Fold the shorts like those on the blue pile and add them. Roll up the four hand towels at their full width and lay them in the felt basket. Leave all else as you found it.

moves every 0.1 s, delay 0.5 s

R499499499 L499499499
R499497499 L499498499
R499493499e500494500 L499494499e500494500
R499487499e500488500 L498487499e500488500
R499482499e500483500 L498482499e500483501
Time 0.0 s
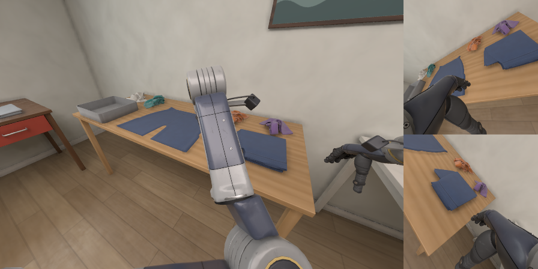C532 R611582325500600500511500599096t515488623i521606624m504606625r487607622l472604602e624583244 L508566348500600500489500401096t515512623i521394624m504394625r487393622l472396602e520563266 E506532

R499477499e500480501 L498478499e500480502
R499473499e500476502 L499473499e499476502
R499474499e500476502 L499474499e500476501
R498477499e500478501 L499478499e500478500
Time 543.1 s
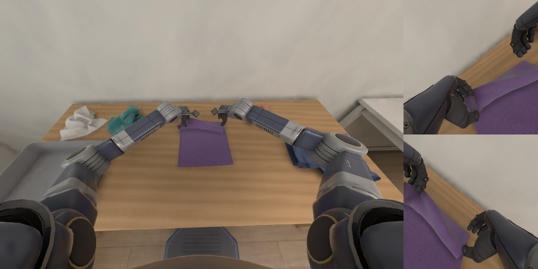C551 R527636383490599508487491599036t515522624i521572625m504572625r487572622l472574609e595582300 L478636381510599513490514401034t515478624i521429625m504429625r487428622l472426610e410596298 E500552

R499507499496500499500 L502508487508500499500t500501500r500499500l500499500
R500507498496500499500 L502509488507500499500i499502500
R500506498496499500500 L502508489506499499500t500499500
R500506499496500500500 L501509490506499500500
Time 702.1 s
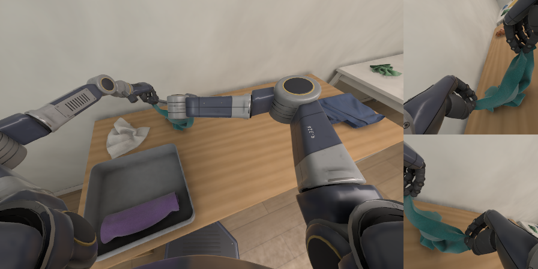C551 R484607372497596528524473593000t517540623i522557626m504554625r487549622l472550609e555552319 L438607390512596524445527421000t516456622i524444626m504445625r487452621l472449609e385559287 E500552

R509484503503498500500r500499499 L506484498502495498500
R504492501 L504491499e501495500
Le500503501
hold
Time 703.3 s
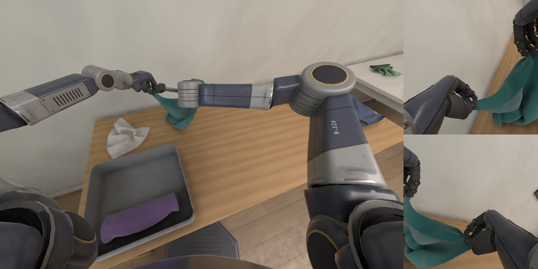C551 R491593376497593537517464592000t517540623i525555626m503553625r487547621l472549609e565544317 L443593390515594532461535415000t515455622i524444626m504445625r487452621l472449609e385545284 E500552

hold
hold
hold
Le500507502
Le497521501
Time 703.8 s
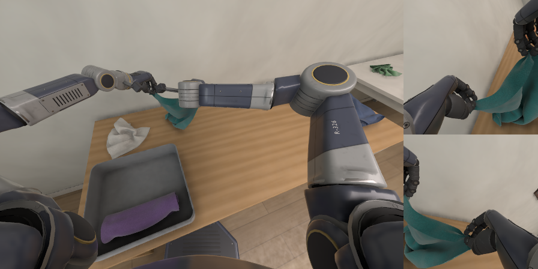C551 R491593376497593537517464592000t517540623i525555626m503553625r487547621l472549609e565544317 L443593389515594532461535415000t515455622i524444626m504445625r487452621l472449609e384545284 E500552

Le497532502
L501499499e498538503
Le502541504
Le505541504
Le508539505
Le511538505
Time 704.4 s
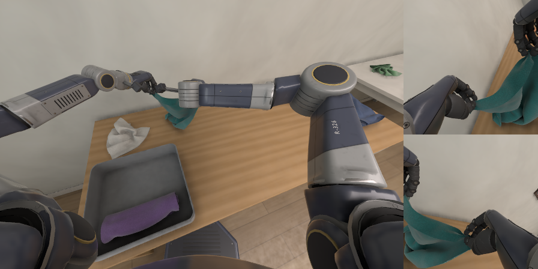C551 R491593376497593537518464592000t517540623i525555626m503553625r487547621l472549609e565544317 L443593389515594532461535415000t515455622i524444626m504445625r487452621l472449609e384548284 E500552

Le514537506
Le517535507
Le519533507
Le522531508
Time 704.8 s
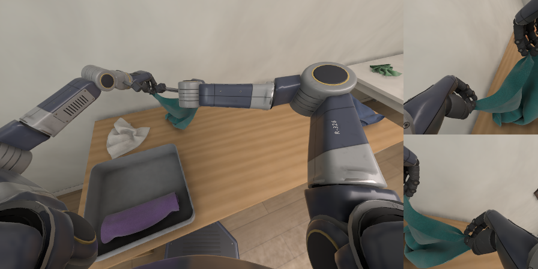C551 R491593376497593537518464592000t517540623i525555626m503553625r487547621l472549609e565544317 L443593389515594532461535415000t515455622i524444626m504445625r487452621l472449609e384565285 E500552

L502498499e524528508
R506490500501499500500 L506490497501497499500e521520509
R512477501503498500500 L510477495503494498500e512506508
R517469501504498500500 L513468494504493498500
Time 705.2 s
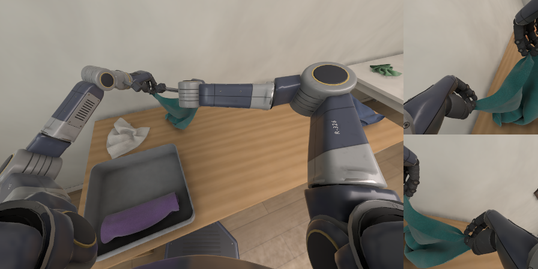C551 R491593376497593537517464592000t517540623i525555626m503553625r487547621l472549609e565543317 L443593389515594532461535415000t515455622i524444626m504445625r487452621l472449609e389582287 E500552

R518467501504498500500 L515466494504493497500
R517468502504498499500m501491496 L515468495503493497500
R517468503504497499500e517484489 L514468496503492497500
R516468503504497500500e518486489 L513468495503492497500
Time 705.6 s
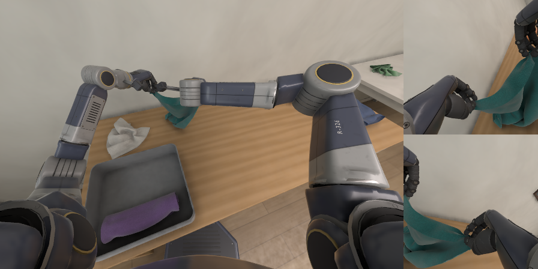C551 R493590377497593538517463591000t517540623i525555626m503553625r487547621l472549609e566543316 L444590389515593533464537414000t515455622i524444626m504445626r487452621l472449609e399593290 E500552

R516468502504498500500e518500493 L514468494504493497500
R517468502504498500500e516503494 L514468495504493497500
R518469502504497500500e517501492 L514468495503493497500
R517467502504497500500e515504494 L514467495503494497500
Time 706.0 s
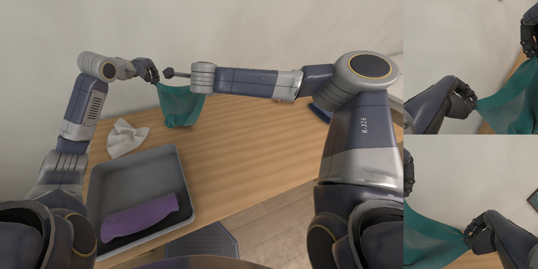C551 R500576378497590543513457589000t517540623i525555626m503553625r487547621l472549609e574537313 L449576388515590540475543413000t515455622i524444626m504445626r487452621l472449609e400591294 E500552

R516466501504498500500e512503495 L513466495503496499500
R515466501503498500500e510504496 L513466496503497500500
R515466501503497500500e509507497 L513466496503497500500
R515466501503497500500e507510499 L513466496503497500500
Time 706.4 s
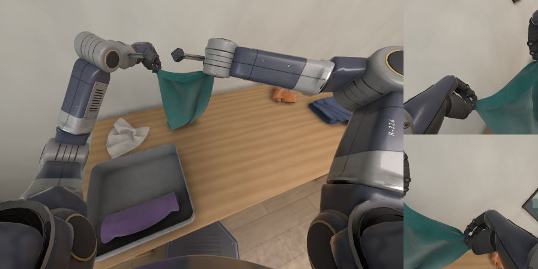C551 R507562380495587548510452587000t517540623i525555626m503553625r487547621l472549609e582534308 L455562386514587546487548413000t515455622i524444626m504444626r487452621l472449609e402584299 E500552

R515466501503498500500e505506499 L512465496503497500500
R515467501503498500500e504507500 L512465495503497500500
R515466501503498500500e502507501 L512466495503497499500
R515466501503498500500e501502500 L513466496503497500500
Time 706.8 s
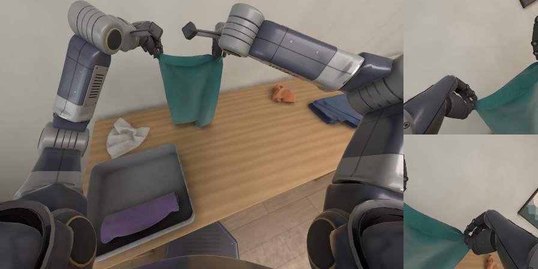C551 R514547381493585552506448585000t517541623i525556626m503553625r487547621l472549609e588535306 L461547385513585551494552415000t515455622i524444626m504444626r487452621l472449609e405575305 E500552

R514466500503497500500e499504502 L513466496503497500500
R510476499e496505504 L509476496
R504491499 L503490497501499500500
R500498500501500500500
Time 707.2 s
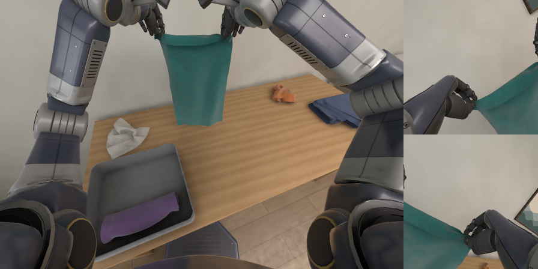C551 R520532382491583556503444583000t517541623i525556626m503553625r487547621l472549609e591538305 L466532383511583555498556417000t515455622i524444626m504444626r487452621l472449609e410563310 E500552

Lt504479490
L499500499
hold
R500500498
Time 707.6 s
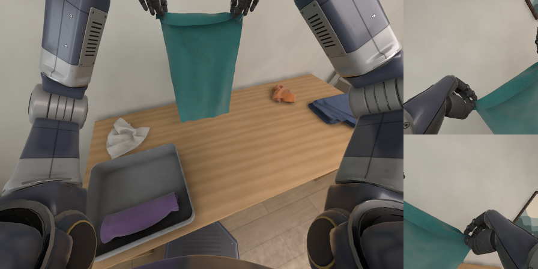C551 R525521383489581558501442582000t518541623i525556626m503553625r487547621l472549609e590539306 L470520382509581558501558419000t515454622i524444626m504444626r487452621l472449609e415552313 E500552

R499500498 L499500499
hold
R499499498
hold
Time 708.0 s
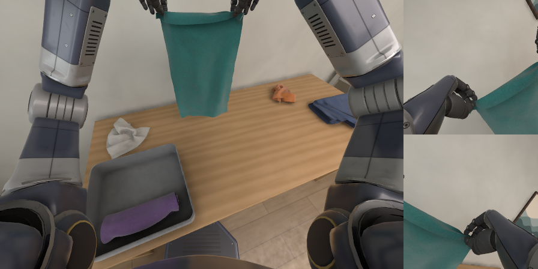C551 R525521383489581558501442581000t518541623i525556626m503553625r487547621l472549609e590539305 L470520382509581558501558419000t515454622i524444626m504444626r487452621l472449609e416552313 E500552

hold
hold
hold
Re494509506
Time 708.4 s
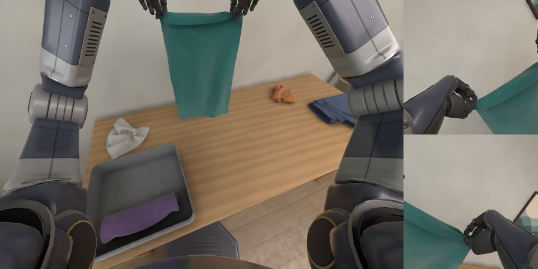C551 R525521383489581558501442581000t518541623i525556626m503553625r487547621l472549609e590539305 L470520383509581558501558419000t515454622i524444626m504444626r487452621l472449609e416552313 E500552

Re489517511
Re489515510
hold
hold
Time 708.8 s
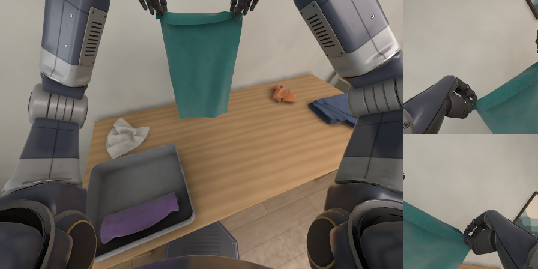C551 R525521383489581558501442581000t518541623i525556626m503553625r487547621l472549609e590539306 L470520383509581558501558419000t515454622i524444626m504444626r487452621l472449609e416552313 E500552

R500499498
hold
hold
B500499500
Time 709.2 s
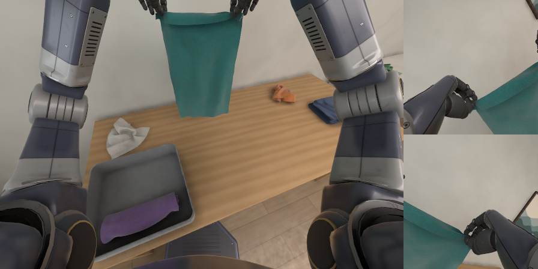C551 R525521383489581558501442581000t518541623i525556626m503553625r487547621l472549609e587544308 L470521383509581558501558419000t515454622i524444626m504444626r487452621l472449609e416552313 E500552

B500495502
B499488504
L502499498 B498480507
B497472510
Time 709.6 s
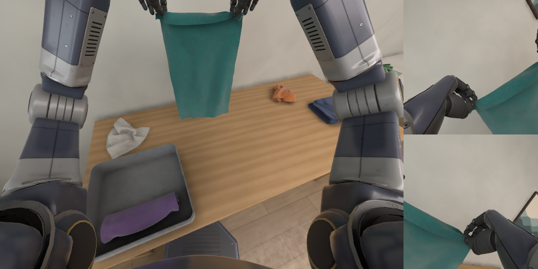C551 R525521383489581558501441581000t518541623i525556626m503553625r487547621l472549609e587545309 L470520383509581558501558419000t515454622i524444626m504444626r487452621l472449609e416552313 E500552

B497465513
B496459515
B496453516
B496448518
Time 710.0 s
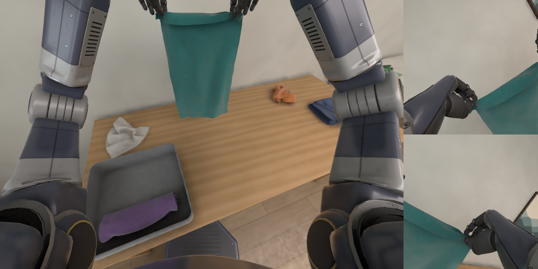C551 R525521383490581558501442581000t518541623i525556626m503553625r487547621l472549609e587544308 L470521383509581558501558419000t515454622i524444626m504444626r487452621l472449609e416552313 E500552

B496444521
B495440522
B495436523
B495433524
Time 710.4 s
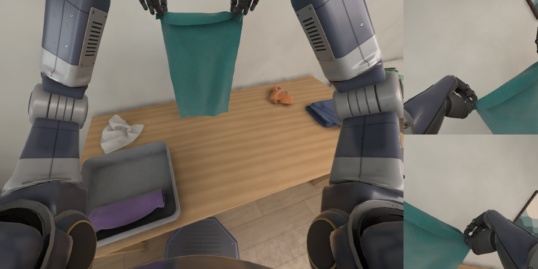C551 R525521383490581558501442581000t518541623i525556626m503553625r487547621l472549609e585545308 L470521383509581558501558419000t515454622i524444626m504444626r487452621l472449609e414552314 E500552

Lt504481490 B494432524
B494432524
B495432524
B495433524
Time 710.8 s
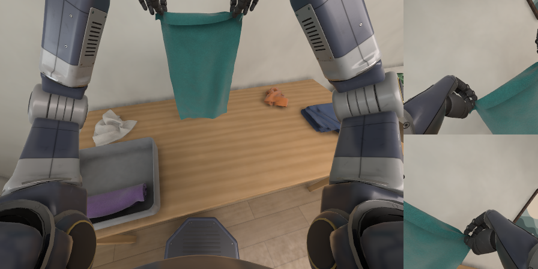C551 R525521383490581558501442581000t518541623i525556626m503553625r487547621l472549609e585544308 L470521383509581558501558419000t514453622i524444626m504444626r487452621l472449609e413552314 E500552

B495436524
B495439523
B495442521
B496446519
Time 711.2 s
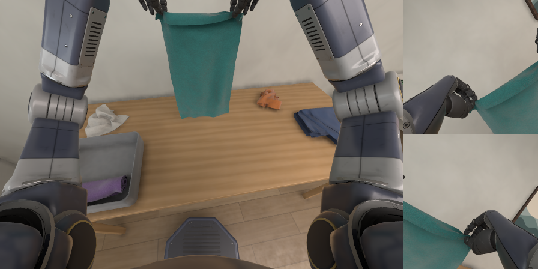C551 R525521383489581558501441581000t518541623i525556626m503552625r487547621l472549609e587545309 L470520383509581558501558419000t514452621i524445626m504444626r487452621l472449609e415552313 E500552

B496452517
B496458515
B497464513
B498471511
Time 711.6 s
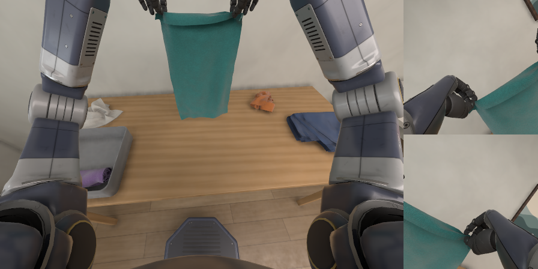C551 R525521383489581558501442581000t518541623i525556626m503552625r487547621l472549609e584545308 L470521383509581558501558419000t514452621i524445626m504444626r487452621l472449609e413552314 E500552

B498478508
Rt500526488 B498485505
hold
hold
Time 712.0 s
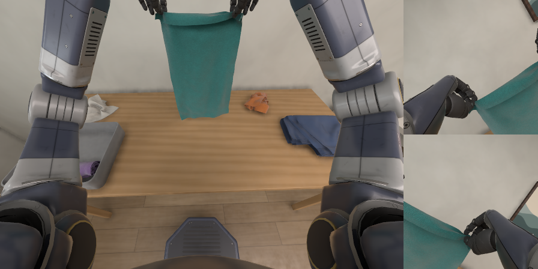C551 R525521383489581558501441581000t518541623i525556626m503552625r487547621l472549609e585545309 L470520383509581558501558419000t514452621i524445626m504444626r487452621l472449609e413552313 E500552

hold
hold
hold
hold
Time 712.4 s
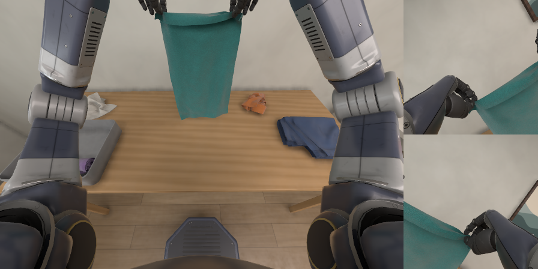C551 R524521383489581558501442581000t518541623i525556626m503552625r487547621l472549609e586544309 L470521383509581558501558419000t514452621i524445626m504444626r487452621l472449609e414552313 E500552

hold
hold
hold
hold
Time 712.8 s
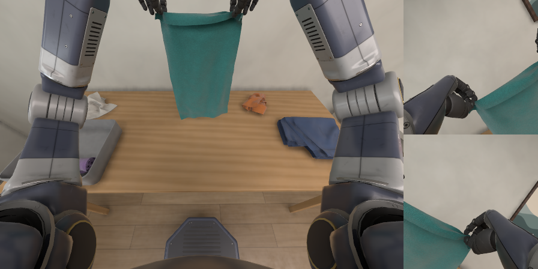C551 R525521383490581558501441581000t518541624i525556626m503552625r487547621l472549609e588544309 L470521383509581558501558419000t514452621i524445626m504444626r487452621l472449609e416552313 E500552

R500503485 L500502485
R501507472 L500505472
R502508466501500500500 L500506467501500500500
R501508466e511504494 L500506467
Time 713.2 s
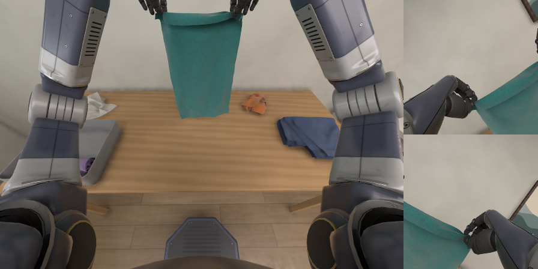C551 R525521383489581558501441581000t518541624i525556626m503552625r487547621l472549609e587544309 L470520383509581558501558419000t514452621i524445626m504444626r487452621l472449609e415552313 E500552

R500508468 L500507468500500500500
R500509469500500500500 L499507468500500500500
R501509469 L499507469e492501496
R501508468 L500506469500500500500
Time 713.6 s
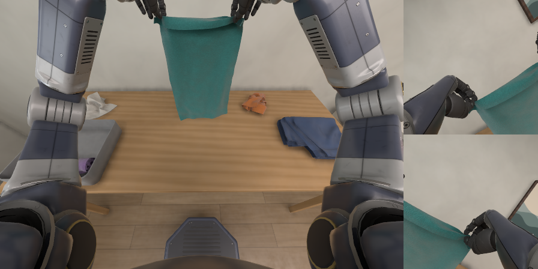C551 R525523375489580559501441581000t518541624i525556626m503552625r487547621l472549609e589546308 L470522375509581559501559419000t514451621i524445626m504444626r487452621l472449609e414554312 E500552

R501508467500500499500 L500506467
R500508467501500499500e505499496 L500506467500500500500e492496495
R500508468e505498496 L500506468e483487490
R501508468500500500500e507492493 L500506468500500500500e480480485
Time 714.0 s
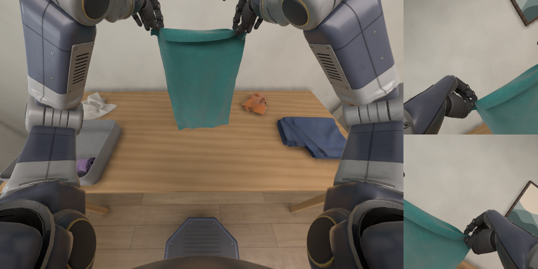C551 R525527364489580560501440580000t518541624i525556626m503552625r487547621l472549609e593548306 L470525363509580560501560420000t514451621i524445626m504444626r487452621l472449609e411557311 E500552

R501508468e510486490 L500506468e480479483
R501509468e506488492 L499506468500500500500e483480484
R501509468500500500500 L500506468e490485491
R501508471 L500506471500501500500e498491496
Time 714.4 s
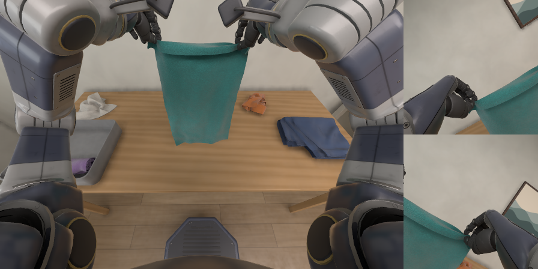C551 R525531348490579561501439579000t518541624i525556626m503552625r487547621l472549609e596548304 L470528348510579560501561420000t514451621i524445626m504444626r487452621l472449609e408555309 E500552

R500504482 L500504482
L499501494500500500500
R500500499
L500499499
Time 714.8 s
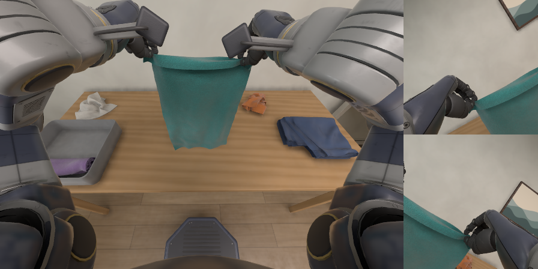C551 R525535335490579561501439579000t518541624i525556626m503552625r487547621l472549609e599544301 L470531334510579561502561421000t514451621i524445626m504444626r487452621l472449609e400546303 E500552

hold
hold
hold
hold
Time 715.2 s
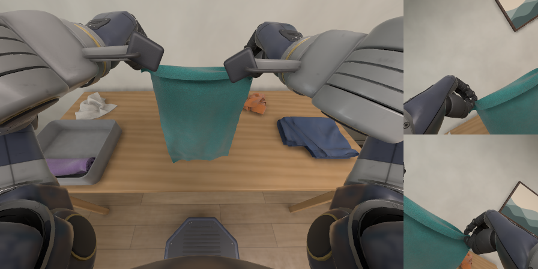C551 R525537328489579561501439579000t518541624i525556626m503552625r487547621l472549609e598542301 L470533328510578561501562421000t514451621i524445626m504444626r487452621l472449609e400544302 E500552

hold
hold
hold
hold
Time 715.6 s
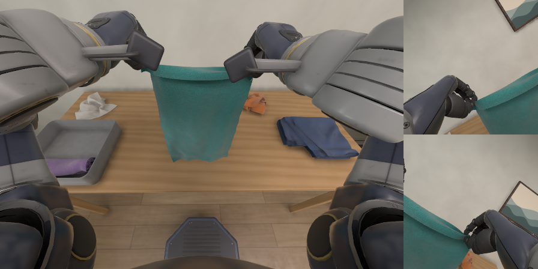C551 R525537328490579561501439579000t518541624i525556626m503552625r487547621l472549609e598542301 L470533328510578561501561421000t514451621i524445626m504444626r487452621l472449609e400543302 E500552

hold
hold
hold
hold
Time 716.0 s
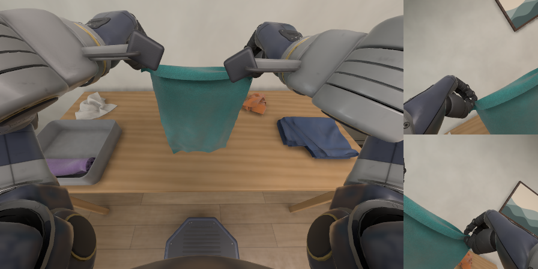C551 R525537328490579561501439579000t518541624i525556626m503552625r487547621l472549609e598542301 L470533328510579561501561421000t514451621i524445626m504444626r487452621l472449609e400543302 E500552

hold
hold
hold
hold
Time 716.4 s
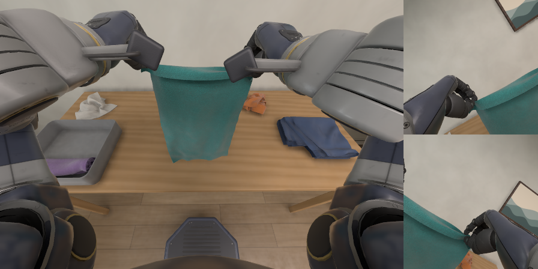C551 R525537328490579561501439579000t518541624i525556626m503552625r487547621l472549609e598542301 L470533328510579561501561421000t514451621i524445626m504444626r487452621l472449609e400543302 E500552

hold
hold
hold
hold
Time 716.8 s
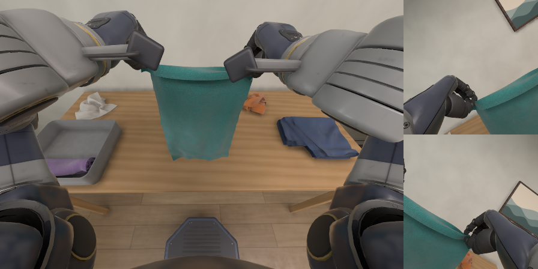C551 R525537328490579561501439579000t518541624i525556626m503552625r487547621l472549609e598542301 L470533328510579561501561421000t514451621i524445626m504444626r487452621l472449609e400543302 E500552

hold
hold
hold
hold
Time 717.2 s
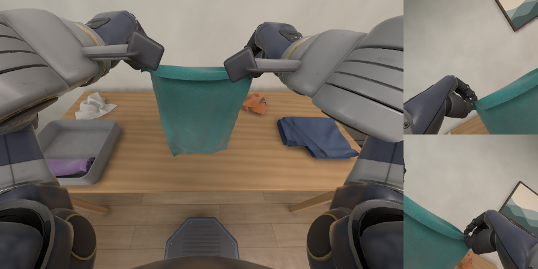C551 R525537328490579561501439579000t518541624i525556626m503552625r487547621l472549609e598542301 L470533328510579561501561421000t514451621i524445626m504444626r487452621l472449609e400543302 E500552

hold
hold
hold
hold
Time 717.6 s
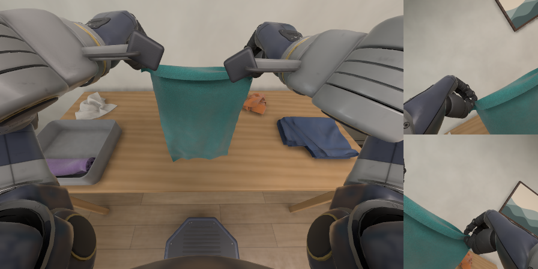C551 R525537328490579561501439579000t518541624i525556626m503552625r487547621l472549609e598542301 L470533328510578561501561421000t514451621i524445626m504444626r487452621l472449609e400543302 E500552

hold
hold
hold
hold
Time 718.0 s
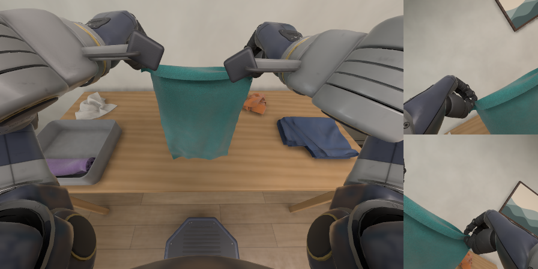C551 R525537328490579561501439579000t518541624i525556626m503552625r487547621l472549609e598542301 L470533328510578561501561421000t514451621i524445626m504444626r487452621l472449609e400543302 E500552

hold
hold
hold
hold
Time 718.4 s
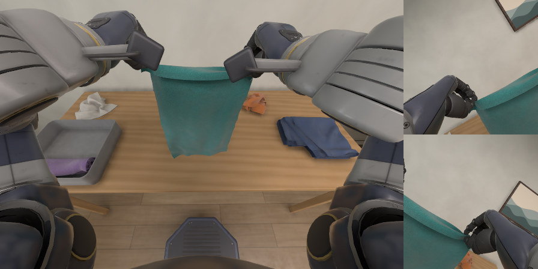C551 R525537328490579561501439579000t518541624i525556626m503552625r487547621l472549609e598542301 L470533328510578561501561421000t514451621i524445626m504444626r487452621l472449609e400543302 E500552

hold
hold
hold
hold
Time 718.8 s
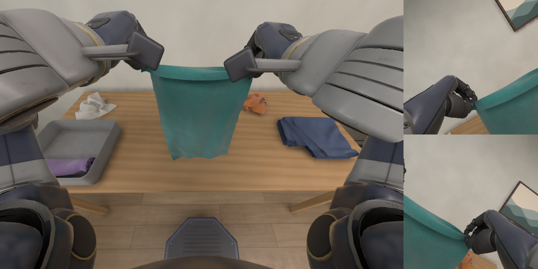C551 R525537328490579561501439579000t518541624i525556626m503552625r487547621l472549609e598542301 L470533328510578561501561421000t514451621i524445626m504444626r487452621l472449609e400543302 E500552

hold
hold
hold
hold
